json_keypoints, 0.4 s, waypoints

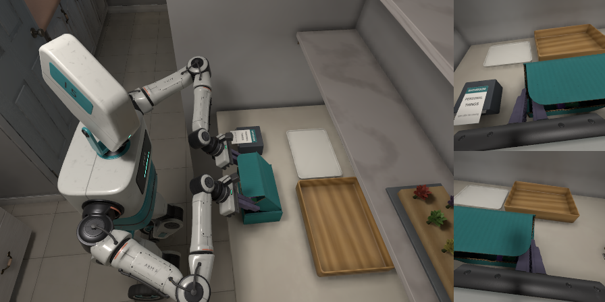R 518 -80 124, 71 5 -71, 5 -100 -2, 2. L 503 109 123, 70 6 -71, 10 -100 1, 12. Base. Camera 395 -545 1089, 2 60 -80, 100 -3 1
{"right": {"points": [433.4, -85.9, 208.6, 517.8, -69.5, 124.1, 518.8, -91.4, 123.7]}, "left": {"points": [418.8, 101.8, 208.2, 504.9, 93.1, 123.6, 501.8, 124.7, 123.2]}, "base": [0.0, 0.0, 0.000]}

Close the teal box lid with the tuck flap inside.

{"right": {"points": [433.5, -85.4, 208.6, 517.8, -70.3, 123.9, 518.7, -90.3, 123.6]}, "left": {"points": [408.5, 103.4, 215.4, 494.7, 91.3, 131.0, 491.7, 125.1, 129.9]}, "base": [0.1, 0.0, 0.000]}
